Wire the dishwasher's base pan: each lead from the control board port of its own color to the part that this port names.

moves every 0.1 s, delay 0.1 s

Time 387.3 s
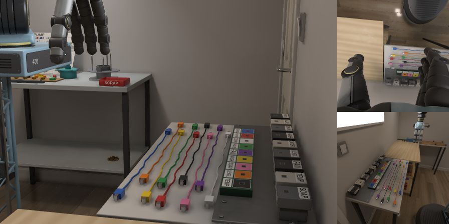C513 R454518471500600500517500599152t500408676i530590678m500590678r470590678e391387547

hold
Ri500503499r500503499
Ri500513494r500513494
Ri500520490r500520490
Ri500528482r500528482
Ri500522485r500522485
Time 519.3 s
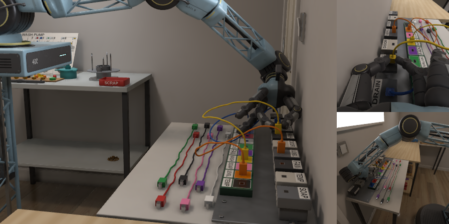C513 R579577552487548414402504517011t500481675i530608671m500515678r470604673e496481582

Rt500516494i500502499m500474488r500506496
Rt500508497i500505496m500487494r500510493
Rt500499500i500514489m500501499r500517487
Rt500495501i500513490m500507500r500515489
Rt500495501m500507500
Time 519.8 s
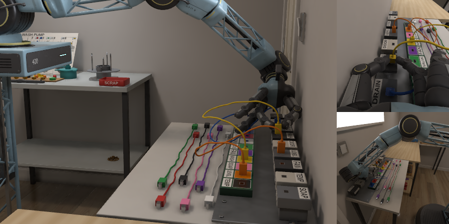C513 R579577552487548414402504517014t500480675i530612668m500517678r470612668e496481582

Rt500495501i500507494m500507501
Rt500495500i500505496m500502500r500505496
Ri500505496r500505496
R501500499500500500500t500496500m500499500r500504496
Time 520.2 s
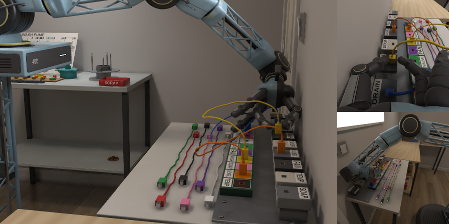C513 R579577552487549414402504517023t500477676i530618663m500523678r470620661e496480581

R501499498502499499500i500505496
R501498496503498499500r500503497
R501497495503498499500r500503497
R501497496502499499500t500497501
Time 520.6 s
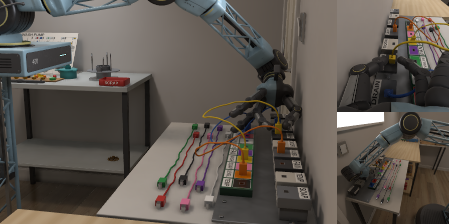C513 R578577551490551415401505514024t500475676i530623658m500522678r470621660e495478579

Ri500502498
hold
Rt500498500r500503497
Rt500499500
Ri500503497
Rr500503497
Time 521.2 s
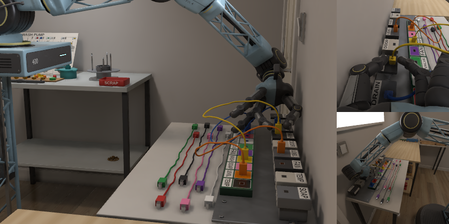C513 R578577551492552415401506513025t500474676i530623659m500522678r470619662e495475578

hold
Rt500500499r500503497
Rt500504500i500502498m500497500r500506494
Rt500506500m500495500r500507494
Rm500495500
R500500499t500505500m500495500
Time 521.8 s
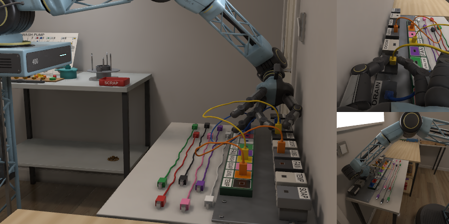C513 R579577550491552415401506514018t500478676i530622660m500519678r470620661e495475578

Rt500506500m500499500
Rt500511495i500502499m500483493r500499500
Rt500523489i500498501m500466482r500495504
Rt500531482i500494505m500453470r500492507
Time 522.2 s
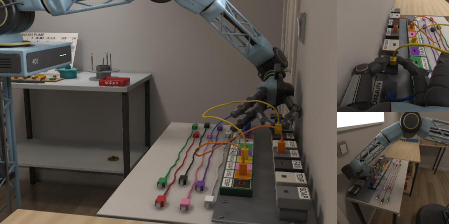C513 R579577550491552415401506514013t500481676i530622660m500518678r470622659e495476578

R500501500t500531483i500492506r500492506
R500502500i500492506r500494504
R500504500i500492506m500454472r500495504
R499507499i500492505r500493505
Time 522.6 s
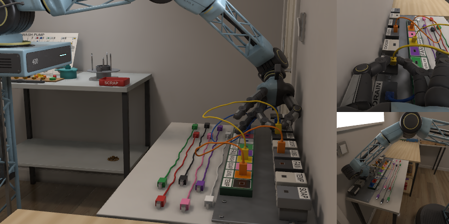C513 R579577550491552415401506515011t500483675i530613666m500517677r470612668e495476578

R499509499i500492505r500492505
R499512498i500493504r500496502
R499514498i500493504
R499512498i500494503r500498501
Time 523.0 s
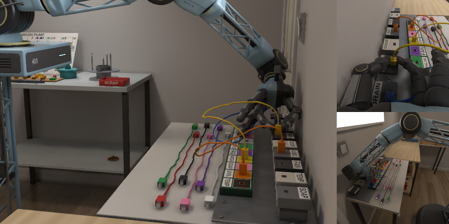C513 R579578550491552415401506515011t500483675i530605672m500517677r470605672e495477578

R498512498i500495503r500495503
Ri500496502r500494503
hold
hold
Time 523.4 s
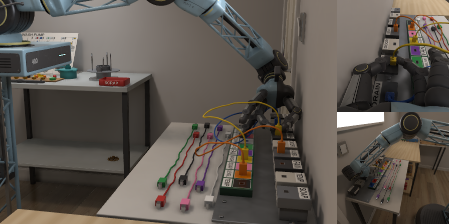C513 R579578550491552415401506514011t500483675i530599675m500517677r470600674e495478578

Ri500498500r500497501
hold
R499510499i500498501r500496502
R499507499
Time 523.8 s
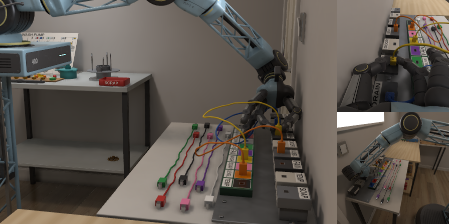C513 R579578550491551415401506514011t500483675i530596676m500517677r470597675e495478578

R499504499
R499501500
R499500500
R499499500
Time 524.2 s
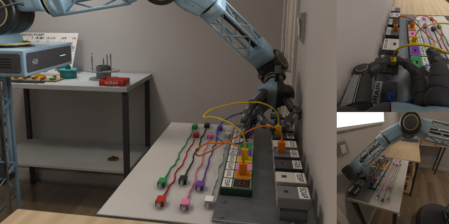C513 R579578550491552415401506514011t500483675i530595676m500517677r470595676e495477578

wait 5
Rt500528486i500502499m500457475r500502499
Rt500515493i500512493m500474488r500513493
Rt500498499i500521487m500497498r500521487
R500499500t500491501i500519488m500508501r500519488
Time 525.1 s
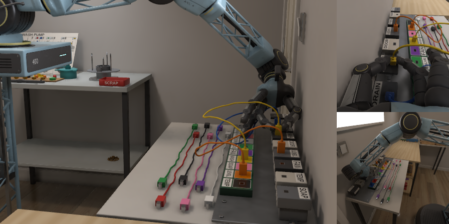C513 R579578550491552415401506514011t500482675i530598675m500517677r470598675e495477578

Rt500491501i500516489m500509501r500516489
Rt500491501i500511492m500509501r500512491
Rt500492501i500509493m500504501r500508493
Rt500492500m500501500r500504496
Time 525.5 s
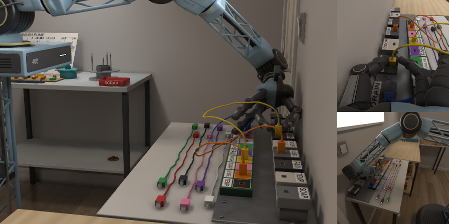C513 R578578550491552415401506514025t500476676i530619661m500524678r470621661e495476577

R502498502m500499500
R503496503
R504492507t500494501
R504486510t500494501
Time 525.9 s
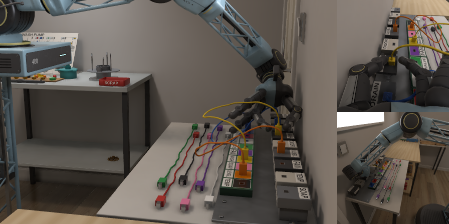C513 R578578550491552415401506514028t500474675i530624657m500525678r470624657e495476577

R504478513
R504470514
R503461512
R501453507501501500500
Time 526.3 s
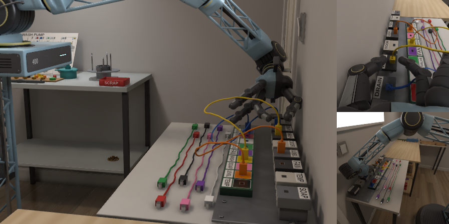C513 R579570555492552415401506513030t500471676i530624657m500525678r470624657e494471580

R497449500t500498500
R490449492502501500500
R481455485502501500500t500502500
R471465478503502500500t500504500
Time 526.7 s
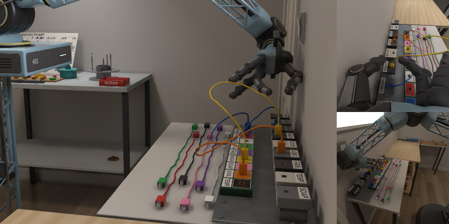C513 R577551556492553416401506513033t500469676i530624657m500525678r470624657e489457578

R463477472504502500500
R458488467504501500500e471464465
R455494465504501500500
R454498465504501501500
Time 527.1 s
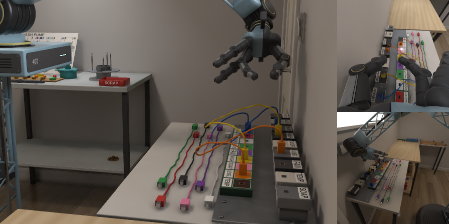C513 R563540545491557418401506515029t500472676i530624657m500525678r470624657e478439566

R454498465504502501500
R453499464504502500500
R453499464504502500500
R453499465504501501500
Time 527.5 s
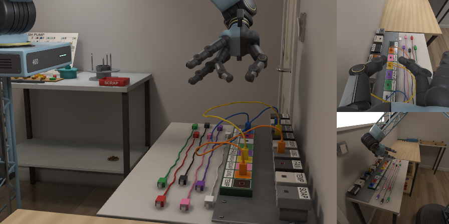C513 R547540532491561421401505516029t500473676i530624657m500525678r470624657e465426554

R455501466504501501500
R457506467504501500500e469483478
R460514469504502500500
R464524472504502500500
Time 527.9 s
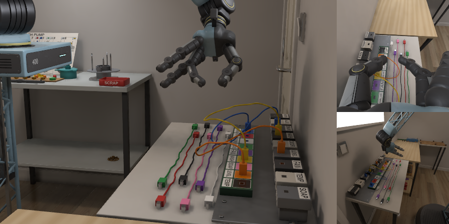C513 R525541516490565425402504517029t500473676i530624657m500525678r470624657e451417545

R468533476504501501500
R471541479504501501500
R473546479504501500500
R474548480504501500500e500520474
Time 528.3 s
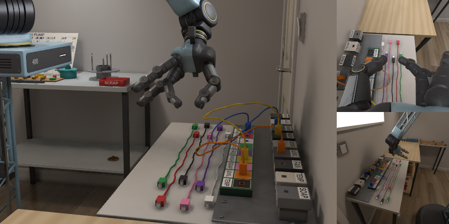C513 R512554505488569429402503519029t500473676i530625657m500525678r470624657e447418537

R474546481504501500500e500522474
R477545484504500500500e501523476
R482541487503500500500
R488535491502500500500
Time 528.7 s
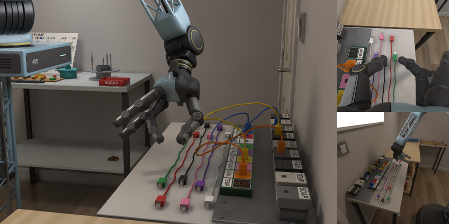C513 R501574497488573433402502520029t500473676i530625657m500525678r470624657e447427527

R493527495
R497518498
R499509500
R500503500
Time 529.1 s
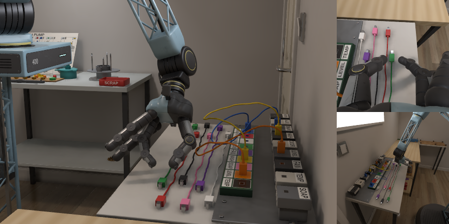C513 R498586495487574434402501520029t500473676i530625657m500525678r470624657e450435523

hold
hold
hold
hold
R498503498500499500500
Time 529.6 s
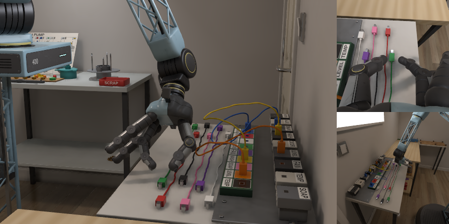C513 R498587495488574434402502520029t500473676i530625657m500525678r470624657e451436522

R496507495499498500500
R495511493499497500500
R496512495
R497511497
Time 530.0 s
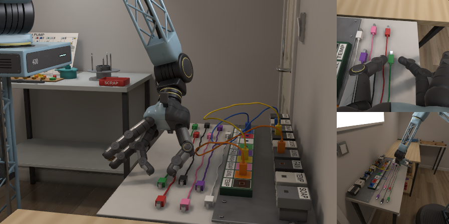C513 R496590493489573433401502517029t500473676i530625657m500525678r470624657e451437521

R499508500500499499500
R497505501
R494502501
R492500501
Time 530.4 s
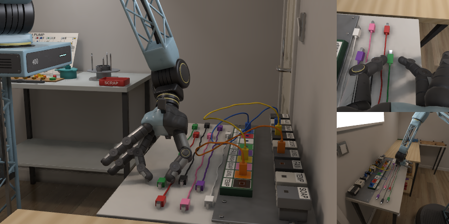C513 R496593492491573433401502516029t500473676i530625657m500525678r470624657e452440520

R492501501
R494503501
R497504500
R499504500
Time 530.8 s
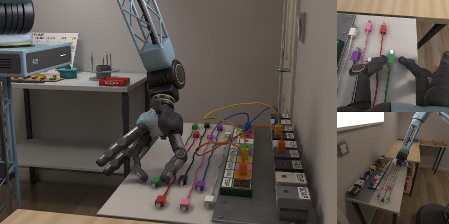C513 R493594493491573433401503516029t500473676i530625657m500525678r470624657e451439520

R500503500
hold
R500503500500500501500
hold
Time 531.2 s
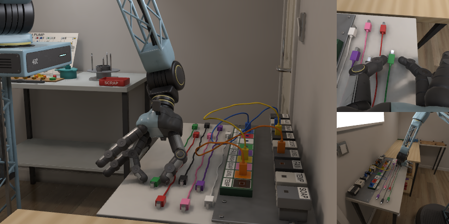C513 R493594493491573432401503516029t500473676i530625657m500525678r470624657e451440520

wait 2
Rt500504500m500497500
Rt500505500m500495500
hold
Rt500506500m500495500
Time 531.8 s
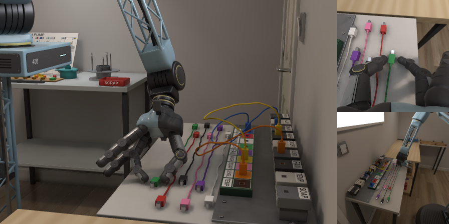C513 R493594493491573432401503516025t500474676i530625657m500522678r470624657e452440520

Rt500506499m500495500
Rt500507499m500495500
Rt500507499m500495500
Rm500495500
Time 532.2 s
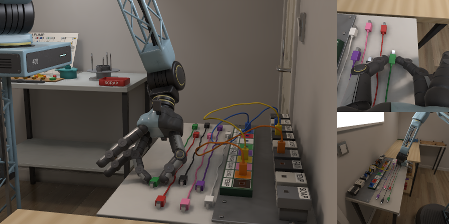C513 R493594493491573432401503516017t500477676i530625657m500517678r470624657e452440520

Rt500504498m500496498r500500501
Rt500508497i500496504m500489495r500496504
Rt500513495i500493506m500482492r500493506
Rt500514495i500493506m500482492r500493506
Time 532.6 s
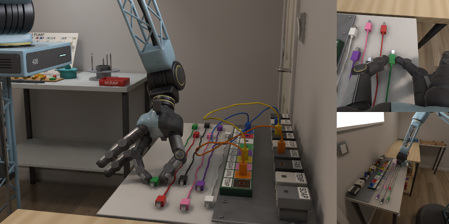C513 R493594493491573432401503516014t500478676i530623659m500515678r470623658e452440520

R499502500i500492506r500492506
R499499500i500492506r500492506
R500491501501500501500i500492506r500492506e493493498
R502479501503500500500t500511496i500492505m500486494r500492505
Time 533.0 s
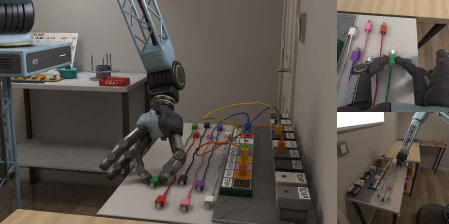C513 R493593493491573432401502516013t500479676i530614666m500514677r470614666e452440520

R505467501505500499500t500507498i500492505m500491497r500492505
R508457501507500498500i500493504m500492497r500492505
R510450502509500498500t500506498i500493504m500493497r500492505
R512446502511500498500t500507497i500494503m500490496r500493504
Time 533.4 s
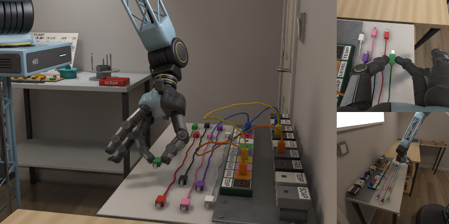C513 R495579493492578438401503516014t500479676i530605672m500515678r470604672e443429521

R514444502511500498500t500508497i500495503m500488495e460464507
R514444502512500498500t500509497i500496502m500486494
R516448503513500498500t500510496i500496502m500484493r500498501
R519453505514500497500t500511496i500498501m500482492
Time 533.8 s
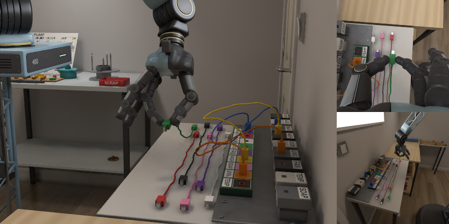C513 R500556495494587451401503517013t500479676i530599675m500515678r470599675e427413525

R525461508515500497500t500512496i500498501m500481492
R530470511517500497500r500499500
R534479513518500497500r500499500
R537484515519501496500e497523472
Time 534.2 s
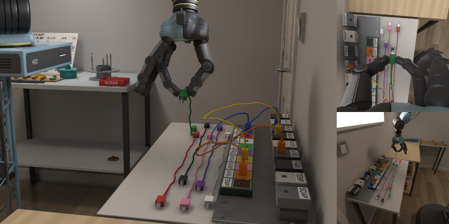C513 R509542499497595468402503517013t500480675i530597676m500515678r470598675e418409523

R537488518520501496500r500497501
R535492521521500496500
R531498524520500495500
R528502527520500495500
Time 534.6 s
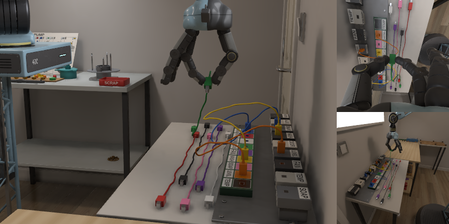C513 R526537508503600499402503519013t500480676i530596676m500515678r470595676e418419513

R524506530520500495500
R523508531520500495500
R522510532520500496500
R522510532521500496500
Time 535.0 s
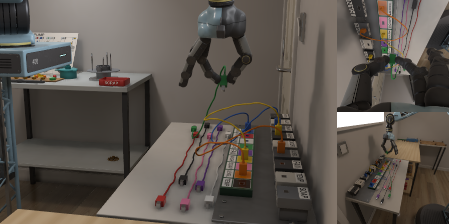C513 R536539521509596525402504520013t500480676i530596676m500515678r470594676e420432503

R522515531520500496500
R521521528518500496500
R519530525515500496500
R518540520513500497500
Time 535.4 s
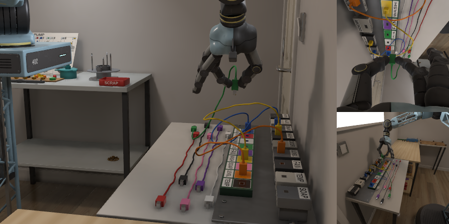C513 R544544532513587547402503520013t500480676i530596676m500515678r470594676e425450494

R517547516511500497500
R516550514509500497500
R513548512508500498500t500510496i500499500m500483493
R510543509506501498500t500512495m500482492e506554492
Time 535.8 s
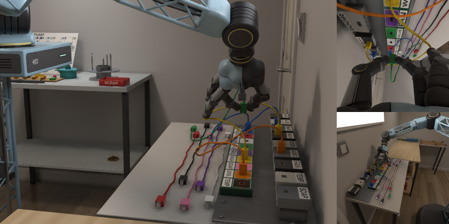C513 R551562540515578561402503520013t500480676i530596676m500515678r470594676e431472489

R507535506504501499500t500510497i500499500m500484494e500553492
R503526503t500509497i500499500m500486495e497541494
R502517501t500508498m500488496e498520498
R500510500t500505498m500492497
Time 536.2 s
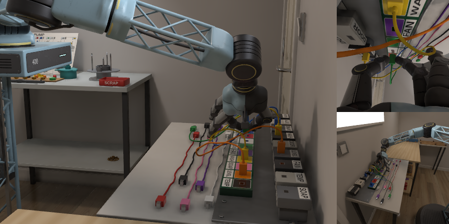C513 R554578543516574566402503521013t500480676i530595676m500516678r470594676e433492487

R500506500m500491497
Rt500506498
Ri500501500r500501500
hold
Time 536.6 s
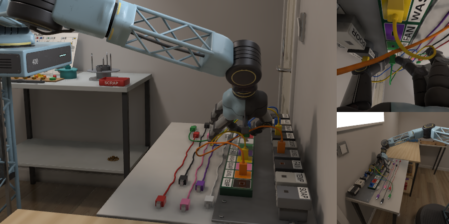C513 R555580543517574565402503521014t500479676i530595676m500516678r470594676e433494487

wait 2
R500502501500500499500
R500504501500500498500
R499506501
R499507500501500499500
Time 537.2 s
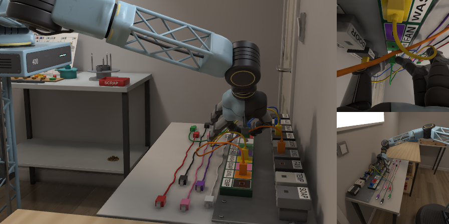C513 R555581543518574565402505521014t500479676i530595676m500516678r470595676e433495487

R500507500
R500506500500500499500
R500503500
R500502500
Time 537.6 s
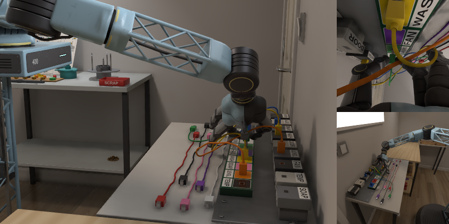C513 R555583543518573566402505521014t500479676i530595676m500516678r470595676e432497486

hold
hold
hold
hold
R500501500
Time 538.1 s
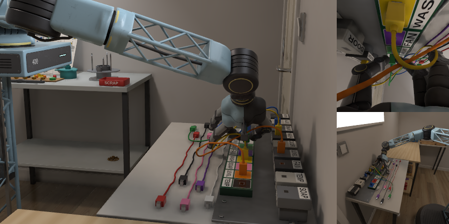C513 R555584543519573566402506521014t500479676i530595676m500516678r470595676e432498486

hold
R500502500
hold
hold
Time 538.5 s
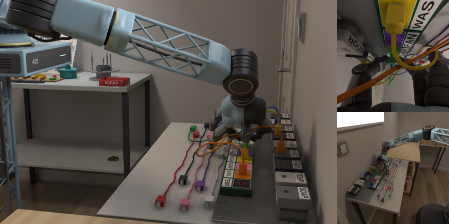C513 R555584543519573566402506521014t500479676i530595676m500516678r470595676e432498486

hold
R500501501
hold
Rm500490496
Rt500508497m500488495
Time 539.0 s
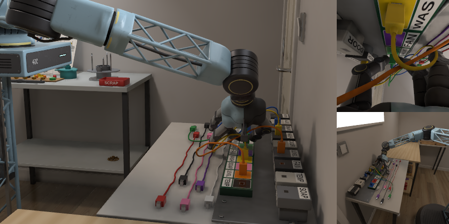C513 R555585543519573566402506521014t500479676i530595676m500516678r470595676e432498486

Rt500509497m500486495
Rt500510497m500484494r500499500
Rt500513495m500480491r500500499
R500501500t500518493m500473487
R500502499t500519492m500472486r500501500
R500504500
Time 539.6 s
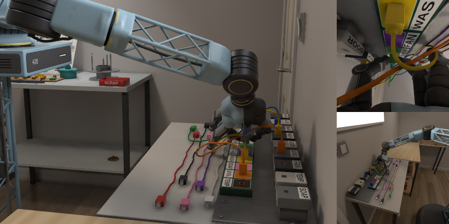C513 R555585543519573566402506521012t500480675i530595676m500515678r470595676e432498486

R500505500i500499500r500499501
R500505501
R500504501
hold
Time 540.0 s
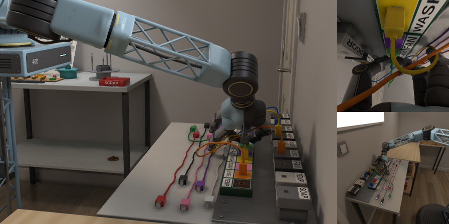C513 R555586543519573566402506521012t500481675i530594676m500515678r470595676e432499486

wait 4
Rt500516493i500503499m500475488r500503498
Rt500508497i500514493m500487494r500514492
Rt500499500i500526484m500501499r500524485
Rt500495501i500522486m500506501
